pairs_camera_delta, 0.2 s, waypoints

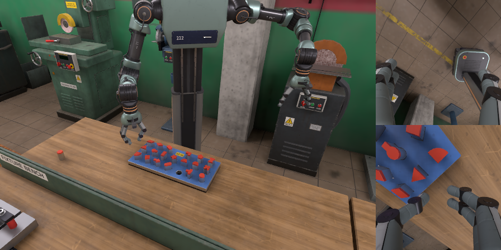R -247 66 1103, -1 85 52, -92 20 -35, 28, tips 0 -23 146, 12 22 147, -12 22 147. L 530 -111 1197, -1 85 53, -99 8 -14, 126, tips 0 75 145, 12 -74 147, -12 -74 147. Base. Camera 730, 0 -85 -53

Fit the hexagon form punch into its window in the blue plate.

R: position x=-68 y=+4 z=-7 rotation rx=+0.0 ry=+5.9 rz=+3.7 thumb thumb_x=+0 thumb_y=+0 thumb_z=+0 index index_x=+0 index_y=+0 index_z=+0 middle middle_x=+0 middle_y=+0 middle_z=+0 | L: position x=+1 y=+0 z=+0 rotation rx=-0.1 ry=+0.0 rz=+0.0 | base forward=+0 left=+0 turn_left=+0.0
